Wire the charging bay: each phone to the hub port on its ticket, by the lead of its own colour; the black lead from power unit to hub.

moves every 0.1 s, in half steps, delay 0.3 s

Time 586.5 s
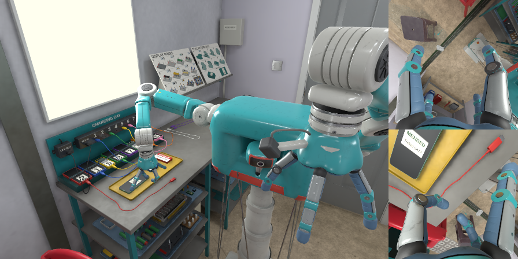C525 R450663464501600500579500439025t500481611i596500609m500519611r404500608e443587532 L547568322500600501416500555126t500573623i573500623m500427623r427500623e597545364

B448500496
B457500497
B468500497
B484500497
hold
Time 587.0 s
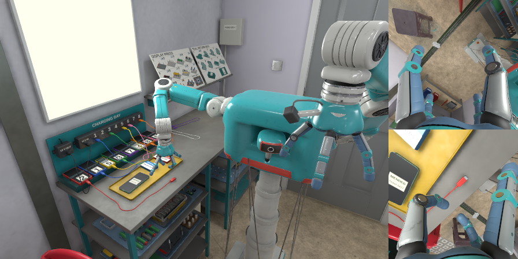C525 R466663489500600500579500438025t500481611i596500609m500519611r404500608e458587555 L563567347500600500417500555126t500573623i573500623m500427623r427500623e611545387

hold
hold
hold
hold
hold
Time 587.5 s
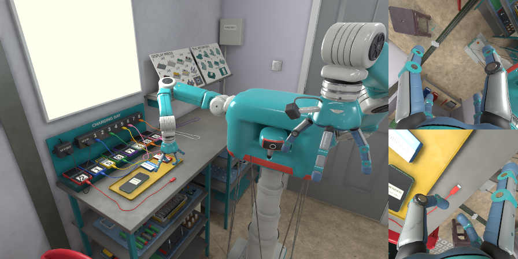C525 R469663494500600500578500438025t500481611i596500609m500519611r404500608e464587563 L565568351500600501417500556126t500573623i573500623m500427623r427500623e616545394

hold
hold
hold
R503510500
R502524496
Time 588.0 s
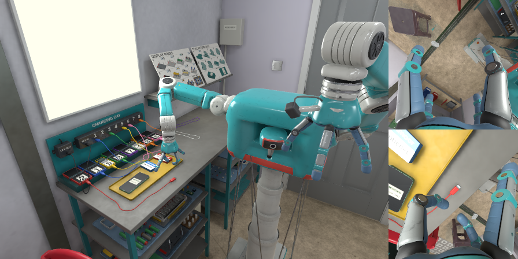C525 R469663494500600500578500438025t500481611i596500609m500519611r404500608e464587563 L565568352500600500417500556126t500573623i573500623m500427623r427500623e615545394

R499536493500498500500
R500540494
R502536496
R500528497
R502514499498498501500
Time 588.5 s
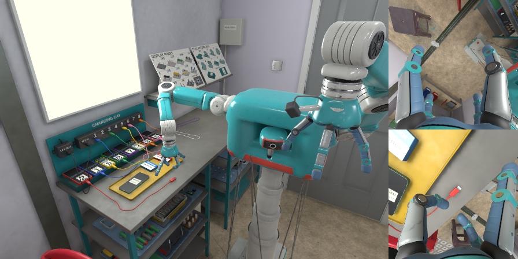C525 R469669493501600500579500439025t500481611i596500609m500519611r404500608e462593563 L565568352500600500417500556126t500573623i573500623m500427623r427500623e615545394

hold
R501498502
hold
hold
R503516500502508499500t500498500m500501500
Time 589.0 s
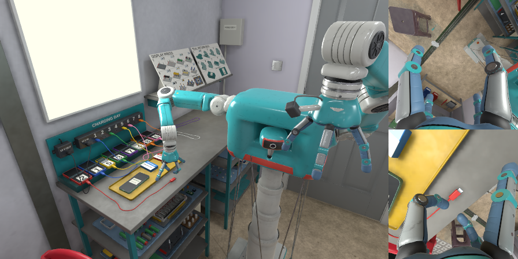C525 R469675493500600500579500439025t500481611i596500609m500519611r404500608e462600562 L565567352500600500417500556126t500573623i573500623m500427623r427500623e615545394

R505536503503516500500
R504546505501520502500t500499500
R504548505500518500500
R505542503500512500500
R503528500
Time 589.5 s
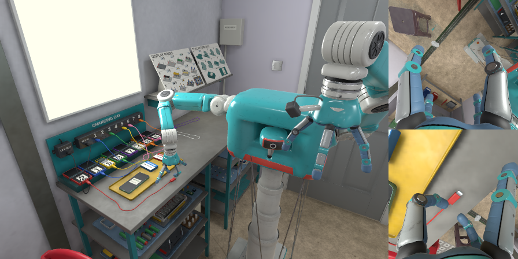C525 R470680493500600501574501433027t500479611i596500609m500520611r404500608e461604561 L565567352500600500417500556126t500573623i573500623m500427623r427500623e615545394

R501516502
R500508500
R500502500
Rm500501501
hold
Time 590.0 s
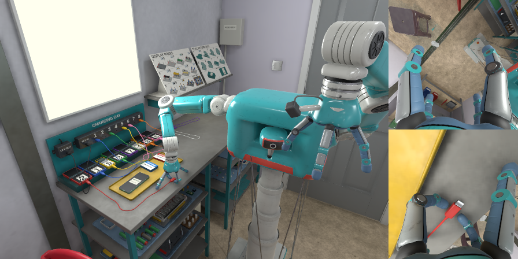C525 R470689493500600501569501428027t500480611i596500609m500520611r404500608e462612561 L565567352500600500417500556126t500573623i573500623m500427623r427500623e615545394

hold
R501498502t500504501m500496501
R501494502
R500494500t500504500
R500494500t500504500m500495500
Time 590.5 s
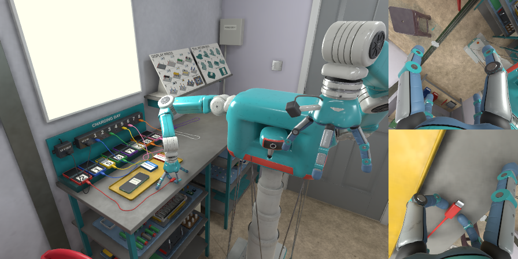C525 R470689493500600501569501428027t500480611i596500609m500520610r404500608e462612561 L565567352500600500417500556126t500573623i573500623m500427623r427500623e615545394

Rt500504500m500495500
Rt500504500m500495500
Rt500505500m500495500
Rt500501499m500497498r501500501
Rt500503497i498500501m500494495r504500503
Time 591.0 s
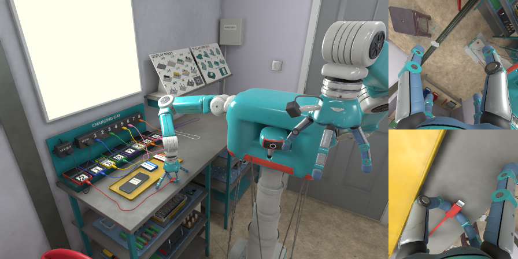C525 R470688493500600501569501428014t500486611i596500609m500514612r404500608e462612561 L565567352500600500417500556126t500573623i573500623m500427623r427500623e615545394

Rt500505495i495500504m500490492r505500504
Ri495500504m500491493r505500504
Rt500507496i495500504m500490494r505500504
Ri495500504r505500504
Rt500506496i494500504r505500504
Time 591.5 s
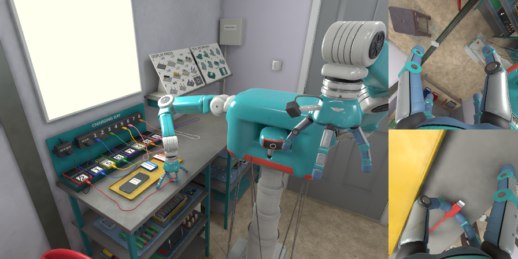C525 R470688493500600501569501428011t500487611i593500611m500512611r407500611e462612561 L565567352500600500417500556126t500573623i573500623m500427623r427500623e615545394

Rt500506496i494500504r506500504
hold
Ri494500504r506500504
hold
hold
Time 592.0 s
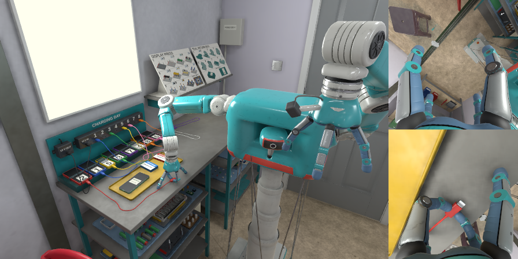C525 R470688493500600501569501428011t500488611i587500616m500512611r411500615e462612561 L565567352500600500417500556126t500573623i573500623m500427623r427500623e615545394

Ri494500503r506500504
hold
hold
Ri494500503
hold
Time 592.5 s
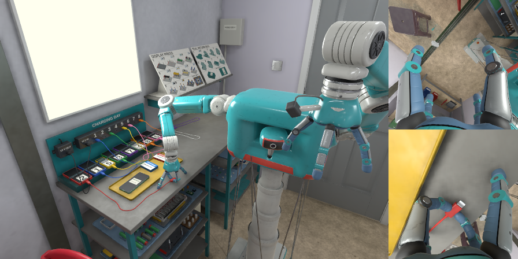C525 R470688493500600501569501428011t500488611i585500617m500512611r413500616e462612561 L565567352500600500417500556126t500573623i573500623m500427623r427500623e615545394

hold
hold
R500502503
hold
hold
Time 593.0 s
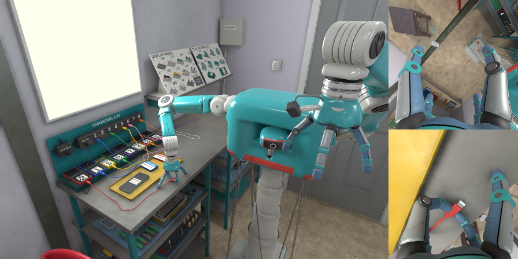C525 R470688493500600501569501428011t500488611i584500617m500512611r413500616e462611561 L565567352500600500417500556126t500573623i573500623m500427623r427500623e615545394

hold
hold
hold
hold
hold
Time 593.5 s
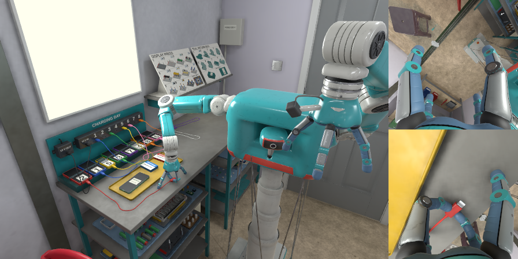C525 R470688493500600501569501428011t500488611i584500617m500512611r413500616e462611561 L565567352500600500417500556126t500573623i573500623m500427623r427500623e615545394

hold
hold
hold
hold
hold
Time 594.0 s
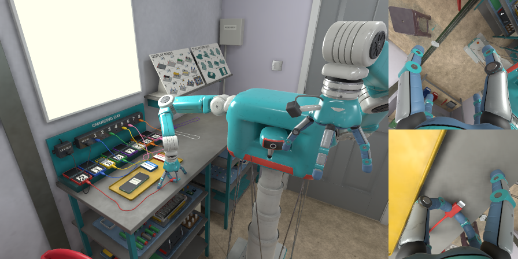C525 R470688493500600501569501428011t500488611i584500617m500512611r413500616e462611561 L565567352500600500417500556126t500573623i573500623m500427623r427500623e615545394

hold
hold
hold
hold
hold
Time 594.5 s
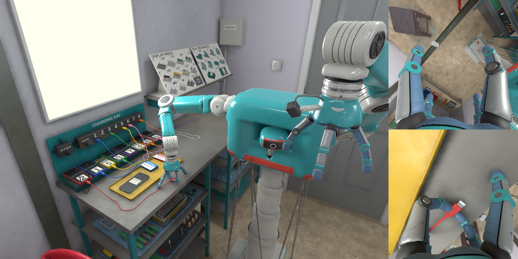C525 R470688493500600501569501428011t500488611i584500617m500512611r413500616e462611561 L565567352500600500417500556126t500573623i573500623m500427623r427500623e615545394

R500492503
R500478503
R497458503500498500500i495500503r504500502
R493438504500494500500
R477418504500484500500i496500502r502500501
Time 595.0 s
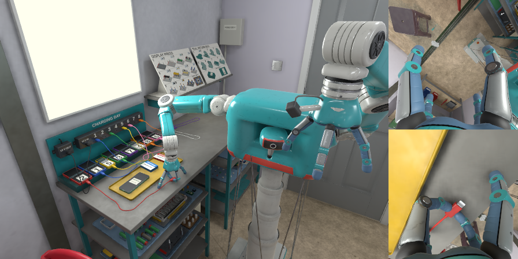C525 R470687493500600501569501428011t500488611i581500619m500512611r416500618e462611561 L565567352500600500417500556126t500573623i573500623m500427623r427500623e615545394

R463406503499476498500r503500502
R442408497499464498500
R427416494502452499500
R417436505509444495500r500500499
R415454521516438494500
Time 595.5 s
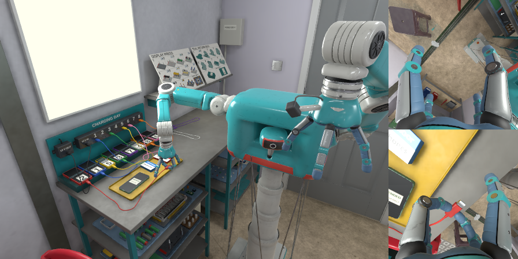C525 R464667494500600500579500439011t500488611i576500622m500512611r420500620e462595563 L565567352500600500417500556126t500573623i573500623m500427623r427500623e615545394

R417472542525434495500r500500499
R420484561533434495500r503500501
R424488568538436499500
R424486568541436505500
R425480560544438512500
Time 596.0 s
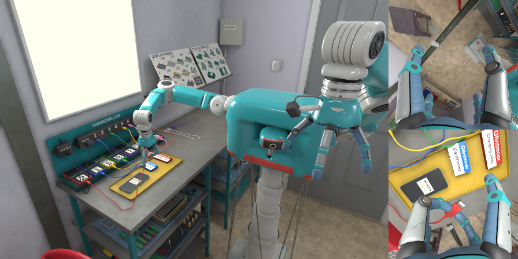C525 R441654500501599516600501490011t500488611i576500622m500512611r422500620e461590560 L565567352500600500417500556126t500573623i573500623m500427623r427500623e616545394

R427472550548442516500
R427464544549446524500
R425458541548450528500
R425458541543456532500
R423462542541458536500
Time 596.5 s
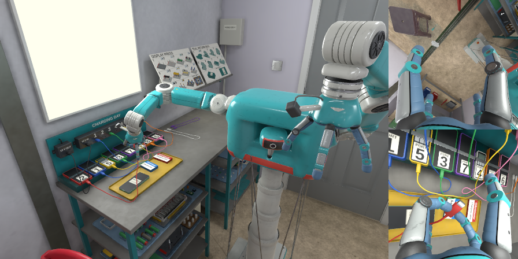C525 R419648516474583550589500546011t500488611i576500622m500512611r424500621e459593557 L565567352500600500417500556126t500573623i573500623m500427623r427500623e616545394

R422470544537466537500
R418476546533474535500
R421480547529480533500
R428482546525484532500
R446486536518486527500
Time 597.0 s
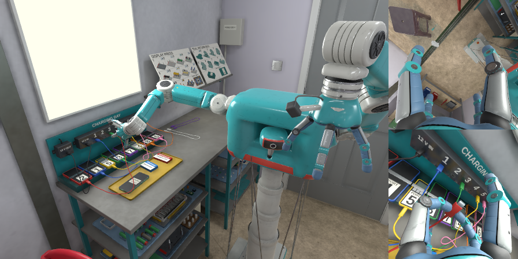C525 R396638528433546558565500576011t500488611i576500622m500512611r424500622e461590558 L565567352500600500417500556126t500573623i573500623m500427623r427500623e615545394

R463490524511490519500
R482492513505496509500
R495496504
hold
hold
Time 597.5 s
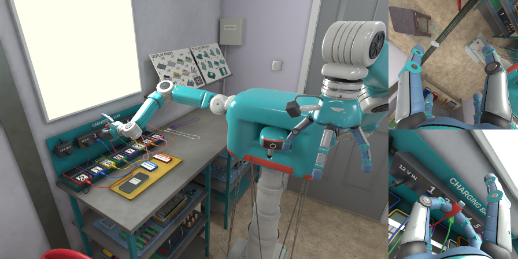C525 R380634537418518555555500583011t500488611i576500622m500512611r424500622e461591560 L565567352500600500417500556126t500573623i573500623m500427623r427500623e615545394

hold
Ri506500497r494500497
hold
Ri506500497r494500497
Ri506500496r494500496
Ri506500496r494500496
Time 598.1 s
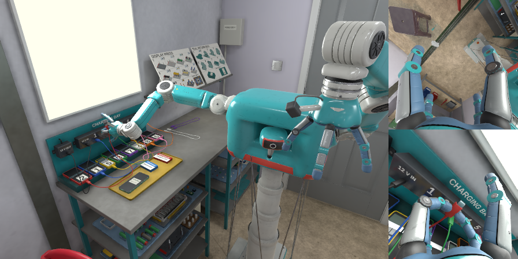C525 R380634537418518554555500583011t500488611i578500621m500512611r422500620e461591560 L565567352500600500417500556126t500573623i573500623m500427623r427500623e616545394

Ri506500496r494500496
Ri506500496r494500496
Ri506500496r494500496
hold
hold
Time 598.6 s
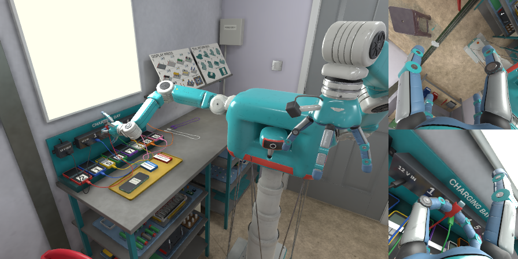C525 R380634537418518554555500583011t500488611i587500615m500512611r414500615e461591560 L565567352500600500417500556126t500573623i573500623m500427623r427500623e616545394

hold
hold
hold
hold
hold
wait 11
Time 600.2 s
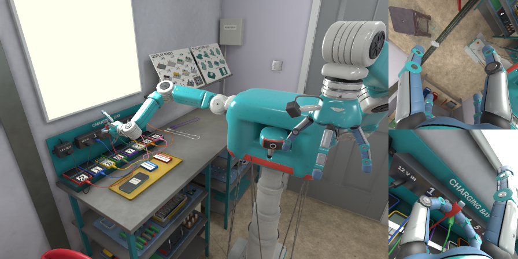C525 R380634537418518554555500583011t500488611i591500612m500512611r409500612e461591560 L565567352500600500417500556126t500573623i573500623m500427623r427500623e616545394

hold
hold
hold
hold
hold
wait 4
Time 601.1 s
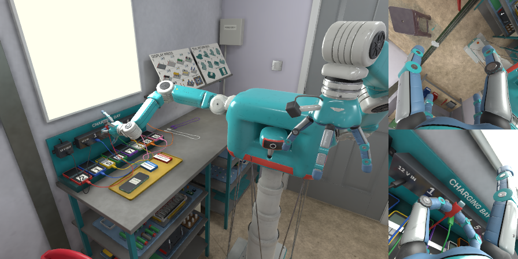C525 R380634537418518555555500583011t500488611i591500612m500512611r409500612e461591560 L565567352500600500417500556126t500573623i573500623m500427623r427500623e616545394

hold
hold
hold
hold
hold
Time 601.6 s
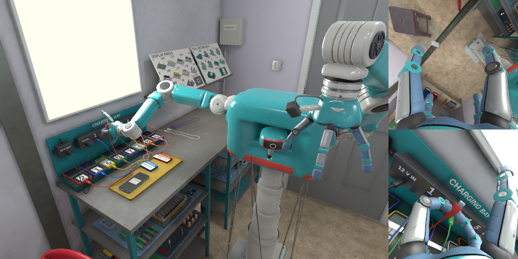C525 R380634537418518555555500583011t500488611i591500612m500512611r409500612e461591560 L565567352500600500417500556126t500573623i573500623m500427623r427500623e616545394

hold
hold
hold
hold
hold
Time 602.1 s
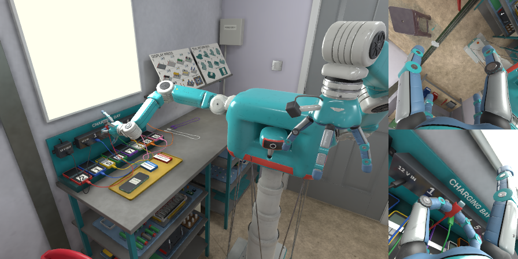C525 R380634537418518555555500583011t500488611i591500612m500512611r409500612e461591560 L565567352500600500417500556126t500573623i573500623m500427623r427500623e615545394

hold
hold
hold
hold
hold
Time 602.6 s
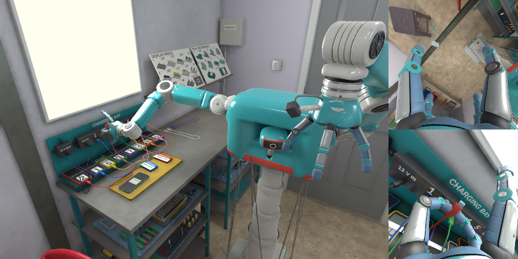C525 R380634537418518555555500583011t500488611i591500612m500512611r409500612e461591560 L565567352500600500417500556126t500573623i573500623m500427623r427500623e615545394

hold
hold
R500498503501500502500
R489498509503500503500
R479502515504500505500
